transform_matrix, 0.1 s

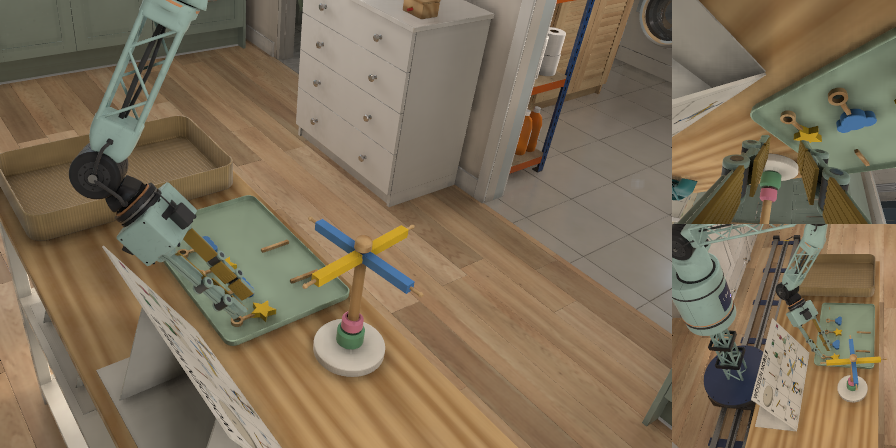R 651 -189 74, 51 -49 -71, 69 73 0, 42. Camera 195 -1041 946, 51 64 -58, 82 -57 9
matrix: -0.514 0.688 0.512 0.651 0.484 0.725 -0.490 -0.189 -0.709 -0.004 -0.705 0.074; gripper: 0.042

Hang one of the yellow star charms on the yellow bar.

matrix: -0.514 0.689 0.511 0.650 0.485 0.725 -0.489 -0.188 -0.707 -0.003 -0.707 0.061
